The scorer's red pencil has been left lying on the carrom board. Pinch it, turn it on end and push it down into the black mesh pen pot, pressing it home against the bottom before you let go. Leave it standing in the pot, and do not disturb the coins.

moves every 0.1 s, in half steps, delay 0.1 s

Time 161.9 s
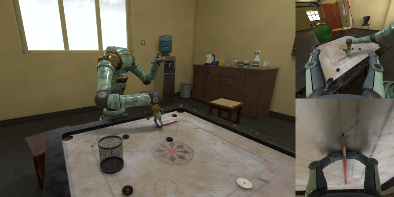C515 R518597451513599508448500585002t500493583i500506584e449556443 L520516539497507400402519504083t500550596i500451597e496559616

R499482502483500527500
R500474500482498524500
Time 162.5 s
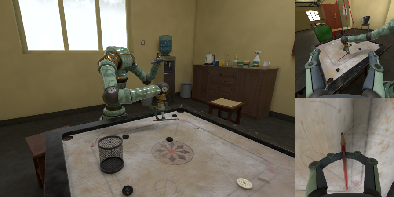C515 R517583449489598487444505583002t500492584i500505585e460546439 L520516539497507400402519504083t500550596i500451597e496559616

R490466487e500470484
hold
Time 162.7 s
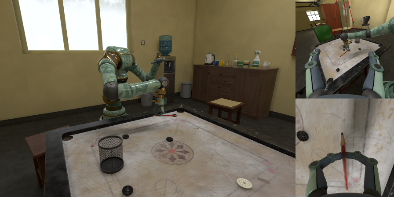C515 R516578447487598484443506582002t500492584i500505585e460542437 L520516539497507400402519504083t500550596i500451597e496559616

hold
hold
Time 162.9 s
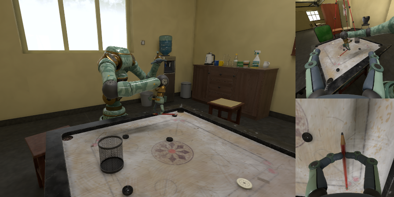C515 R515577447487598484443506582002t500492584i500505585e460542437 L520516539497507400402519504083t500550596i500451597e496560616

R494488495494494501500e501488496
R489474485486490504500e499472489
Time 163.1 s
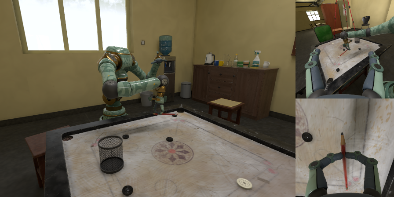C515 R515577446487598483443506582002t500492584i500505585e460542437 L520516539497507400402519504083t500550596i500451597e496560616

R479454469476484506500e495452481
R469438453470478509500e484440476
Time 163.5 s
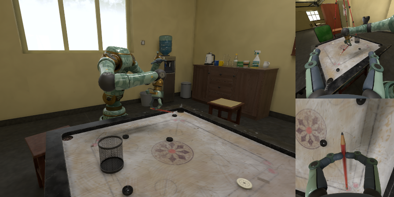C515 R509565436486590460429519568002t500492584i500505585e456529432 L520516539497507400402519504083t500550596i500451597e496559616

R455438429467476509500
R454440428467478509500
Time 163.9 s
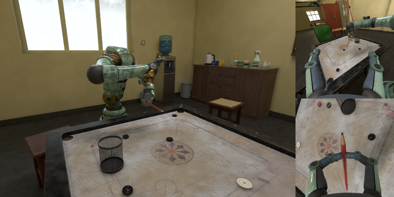C515 R500552420489577437417528549002t500492584i500505585e444521429 L520516539497507400402519504083t500550596i500451597e496559616

R450452422470478509500
R449454421470478509500
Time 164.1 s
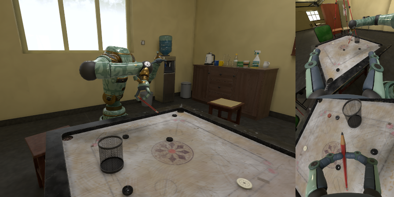C515 R494547411492569428413530539002t500492584i500505585e436516429 L520516539497507400402519504083t500550596i500451597e496559616

R449458421470478509500
R448460418470478509500
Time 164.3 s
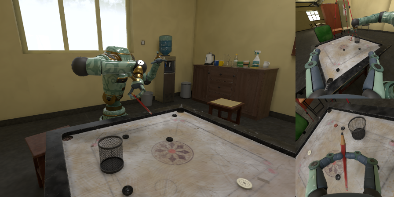C515 R490543404495562422410531530002t500492584i500505585e432514430 L520516539497507400402519504083t500550596i500451597e496559616

R448462418470478509500
R447466417468476510500
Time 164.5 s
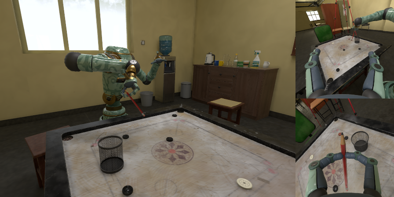C515 R485539395500553415407531519002t500492584i500505585e424509432 L520516539497507400402519504083t500550596i500451597e496559616

R447470417467476509500t500511492i500482483
R445476416465474510500t500513489i500480479
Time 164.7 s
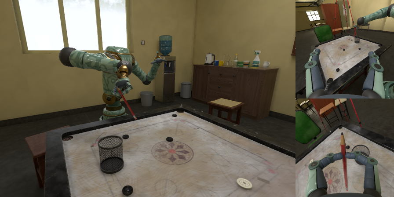C515 R478535383508539408404528504002t500492584i500505585e415502436 L520516539497507400402519504083t500550596i500451597e496559616

R448482418464474509500t500515487i500479476e468482520
R452486424464474509500t500516485i500477472e476498514
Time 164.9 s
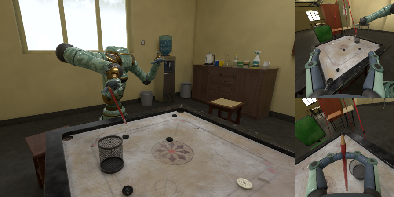C515 R472533374515527405403524491002t500493584i500505584e411499438 L520516539497507400402519504083t500550596i500451597e496559616

R465494445474480507500t500518483i500476469
R479498469483486504500t500518482i500476467
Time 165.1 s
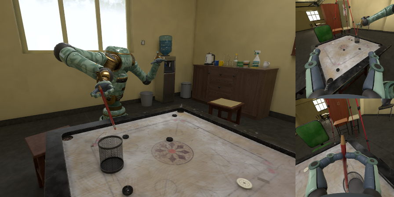C515 R468532367522518404404519481002t500493584i500505584e409500439 L520516539497507400402519504083t500550596i500451597e496560616

R489498488490492502500
Ri500476466
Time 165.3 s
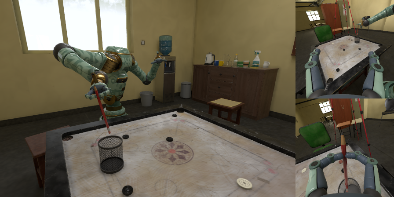C515 R467532366525514404404517477002t500493584i500506585e409500440 L520516539497507400402519504083t500550596i500451597e496560616

R499498502
hold
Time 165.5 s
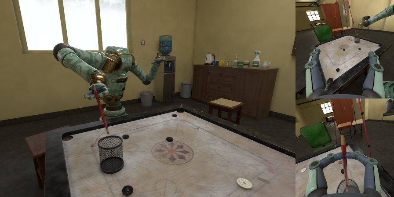C515 R467532365526514404404517477002t500493584i500506585e409500440 L520516539497507400402519504083t500550596i500451597e496560616

R499500502
R494512498505502494500
R489532494510502488500
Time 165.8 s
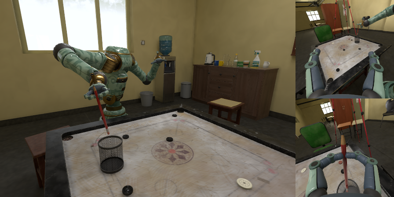C515 R467532365525514404404518477002t500493584i500506585e409500439 L520516539497507400402519504083t500550596i500451597e496560616

R486558489515500482500
R485580487519500477500t500517484i500476469
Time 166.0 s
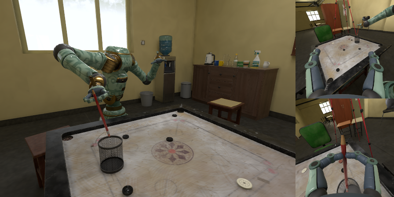C515 R466537364526517405405524479002t500493584i500506584e409502439 L520516539497507400402519504083t500550596i500451597e496560616

R488594490523500475500t500514488i500478476
R491596495522500477500t500510492i500482483
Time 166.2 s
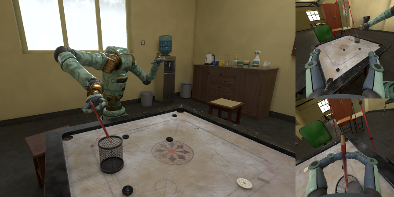C515 R465547363528522407408534481002t500493584i500505584e411506437 L520516539497507400402519504083t500550596i500451597e496560616

R496582499518500481500t500509494i500484486e520538485
R499566502514500486500t500509493
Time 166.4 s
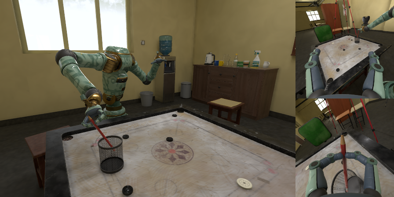C515 R464558362530527409411543484002t500493584i500505585e413509435 L520516539497507400402519504083t500550596i500451597e496559616

R500546503508500491500
R501528506504500495500
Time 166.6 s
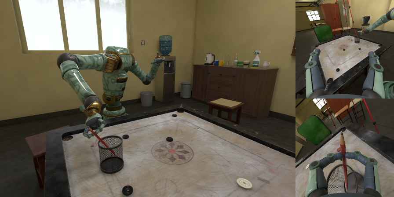C515 R464563362531530410413547486002t500492584i500505585e414511435 L520516539497507400402519504083t500550596i500451597e496559616

R502518507
R501516506
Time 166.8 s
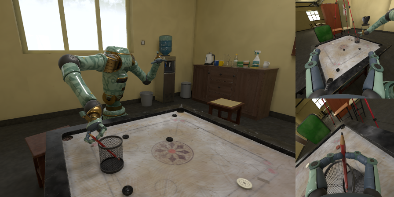C515 R464567362532531410414549487002t500492584i500505585e416512434 L520516539497507400402519504083t500550596i500451597e496559616

R502512504
R502514501t500512491i500483484
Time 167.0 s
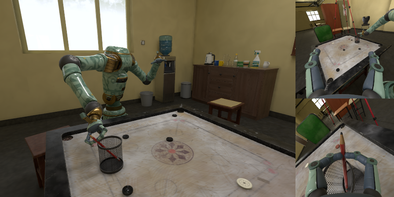C515 R464568363531530410414550487002t500491584i500504584e417513434 L520516539497507400402519504083t500550596i500451597e496559616

R502512501t500515489i500482481
Rt500517487i500480478
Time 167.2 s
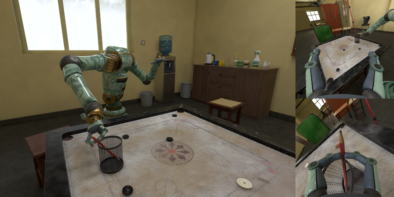C515 R465568363531530410414550487002t500491584i500504584e417513434 L520516539497507400402519504083t500550596i500451597e496560616

Rt500518484i500479474
Rt500519482i500478471
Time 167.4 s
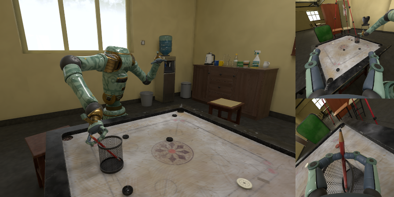C515 R465568363531530410414550487002t500491584i500504584e417513434 L520516539497507400402519504083t500550596i500451597e496560616

Rt500520481i500477469
R499502502
R499496502t500516487i500480478
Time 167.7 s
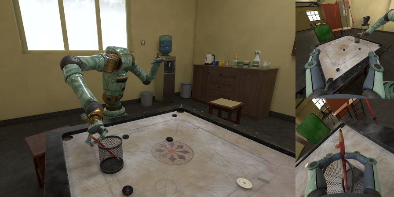C515 R465568363531530410414550487002t500491584i500504584e417513434 L520516539497507400402519504083t500550596i500451597e496560616

Rt500506496i500491494
Rt500498500i500501500
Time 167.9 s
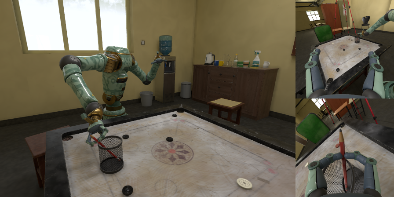C515 R465568363532531410414549487002t500491584i500504584e417513434 L520516539497507400402519504083t500550596i500451597e496560616

Rt500496500i500503500 L497498503
Rt500494500i500505500
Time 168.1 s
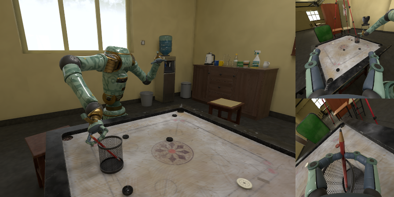C515 R465568363532531410414549487004t500490584i500505584e417513434 L520516539497507400402519504083t500550596i500451597e496559616

Rt500492500i500510500
Rt500497500i500508501
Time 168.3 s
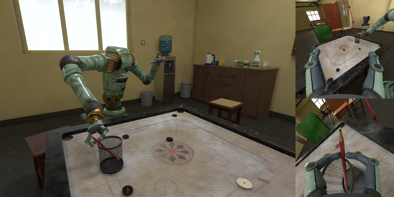C515 R465568363531531410414549487012t500485584i500509584e417513434 L520516539497507400402519504083t500550596i500451597e496559616

hold
Rt500502500
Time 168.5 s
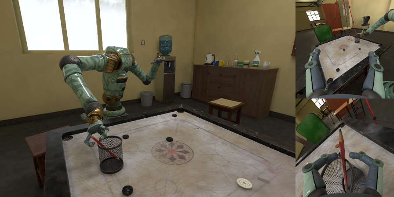C515 R465568363531531410414549487018t500485584i500514585e417513434 L520516539497507400402519504083t500550596i500451597e496559616

hold
R497496503t500496500i500505500
R495492512t500491501i500509500
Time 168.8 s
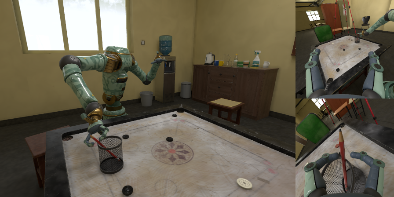C515 R465568363531531410414549487019t500485584i500515585e417513434 L520516539497507400402519504083t500550596i500451597e496559616

R491484524
R485472543
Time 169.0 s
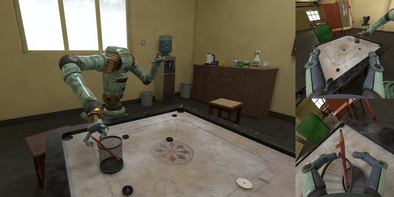C515 R464567364532531410414549487028t500480585i500519585e416512434 L520516539497507400402519504083t500550596i500451597e496559616

R480462556t500498500
R480452559t500500499
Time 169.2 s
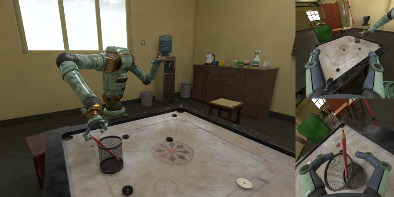C515 R463564369531531410414549487035t500477585i500522585e412510436 L520516539497507400402519504083t500550596i500451597e496559616

R482448553
R485456540e468476526
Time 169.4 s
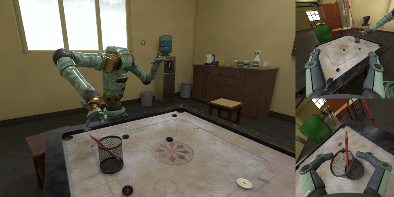C515 R460558377531531410414549487035t500477584i500523585e405504441 L520516539497507400402519504083t500550596i500451597e496559616

R491470524e476488519
R495484512e490494509
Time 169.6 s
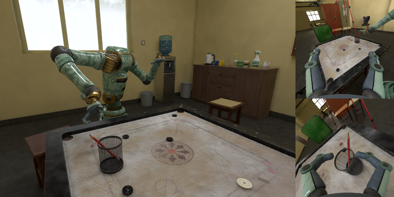C515 R459554379531531410414549487035t500477584i500523585e402502443 L520516539497507400402519504083t500550596i500451597e496560616

hold
hold
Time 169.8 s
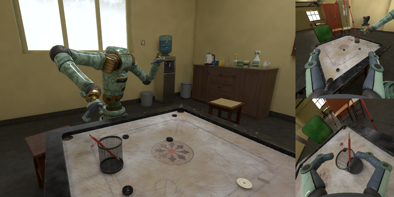C515 R459554380531531410414549487035t500477584i500523585e402502444 L520516539497507400402519504083t500550596i500451597e496560616

hold
hold
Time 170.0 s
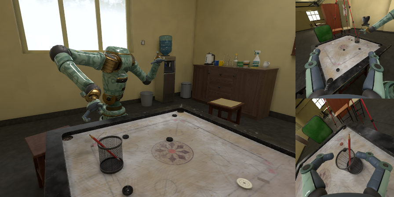C515 R459554380531531410414549487035t500477584i500523585e402502444 L520516539497507400402519504083t500550596i500451597e496560616

hold
hold
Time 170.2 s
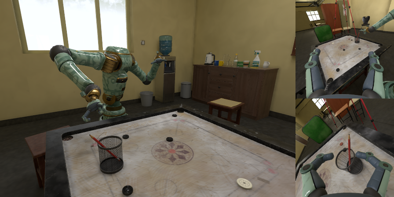C515 R459554380531531410414549487035t500477584i500523585e402502444 L520516539497507400402519504083t500550596i500451597e496560616

hold
hold
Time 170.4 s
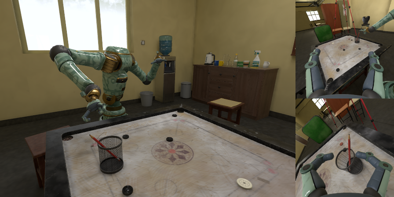C515 R459554380531531410414549487035t500477584i500523585e402502444 L520516539497507400402519504083t500550596i500451597e496560616

hold
hold
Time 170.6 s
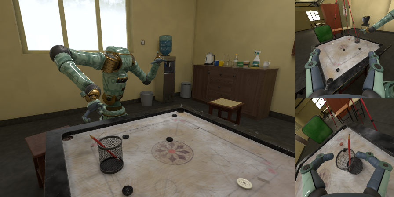C515 R459554380531531410414549487035t500477584i500523585e402502444 L520516539497507400402519504083t500550596i500451597e496560616

done
